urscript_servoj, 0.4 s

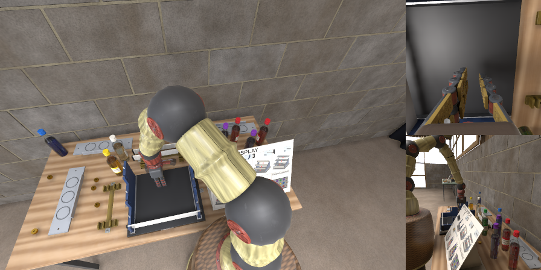R joints -15 14 42 97 1 27 -57, 505 131 848, -1 0 -100, 95 -31 -1, 22. Torso joints 235. Base. Camera 43 155 1722, 55 -32 -77, -50 -87 0
servoj([-0.2640, 0.2431, 0.7286, 1.6920, 0.0108, 0.4784, -1.0019])
rq_move(213)
set_torso([0.235])
set_base([0.000, 0.000, 0.0000])

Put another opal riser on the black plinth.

servoj([-0.1576, 0.4506, 0.6420, 1.4425, -0.0004, 0.5890, -1.0896])
rq_move(214)
set_base([0.000, 0.000, -0.0003])
